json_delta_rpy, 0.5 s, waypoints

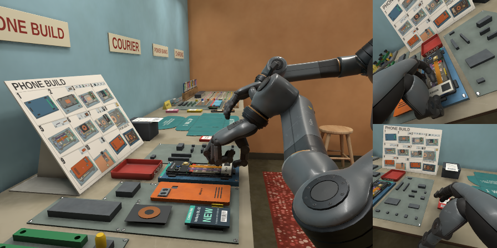R 455 -327 910, 4 52 -85, 100 -8 0, 96, tips 17 -13 122, 29 106 123, 6 107 125, -18 107 121. L 479 -11 827, 4 -4 -100, -97 -24 -3, 17, tips 17 -23 108, 26 -69 109, 6 -44 75, -13 -40 67. Base. Camera 404 633 1083, 26 -94 -21, -97 -26 -3

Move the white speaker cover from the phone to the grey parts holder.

{"right": {"position": {"x": 0.0, "y": 0.2, "z": 0.1}, "thumb": {"thumb_x": -0.1, "thumb_y": 0.1, "thumb_z": 0.0}, "index": {"index_x": 0.0, "index_y": -0.1, "index_z": 0.0}, "ring": {"ring_x": 0.0, "ring_y": -0.1, "ring_z": 0.0}}, "left": {"position": {"x": 0.6, "y": -0.6, "z": -7.6}, "rotation": {"roll": -0.3, "pitch": -0.3, "yaw": 0.0}, "grip": 0.16, "thumb": {"thumb_x": 0.0, "thumb_y": -3.0, "thumb_z": 0.0}, "index": {"index_x": -0.1, "index_y": 3.0, "index_z": 0.0}, "middle": {"middle_x": 0.0, "middle_y": -0.4, "middle_z": -0.6}, "ring": {"ring_x": 0.0, "ring_y": -0.4, "ring_z": 0.1}}, "base": {"forward": 0.1, "left": 0.0, "turn_left": 0.0}}
